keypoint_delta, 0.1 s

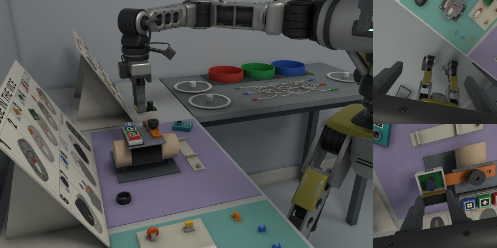R -125 314 838, 0 100 0, 32 0 -95, 38. L 285 63 440, 0 100 0, -67 0 74, 110. Base. Camera 454, 0 41 91, 100 1 0

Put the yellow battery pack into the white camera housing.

R500502500503501491497500509 B500500500
